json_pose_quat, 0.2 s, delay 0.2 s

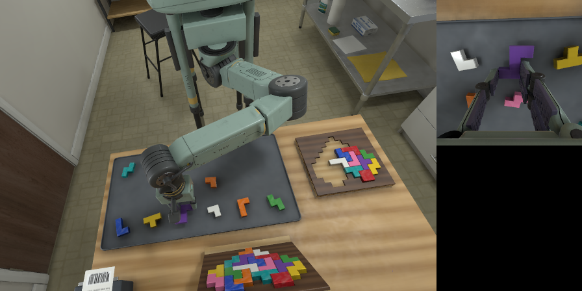R 694 -183 50, 0 0 -100, -6 -100 0, 34. Base. Camera 942 -56 704, -56 0 -83, 14 98 -10
{"arm": {"position": [0.694, -0.183, 0.050], "rotation": [0.000, -1.000, 0.028, -0.001], "gripper": 0.034}, "base": [0.000, 0.000, 0.000]}

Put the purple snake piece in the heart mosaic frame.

{"arm": {"position": [0.670, -0.080, 0.077], "rotation": [0.000, -1.000, 0.022, -0.001], "gripper": 0.027}}
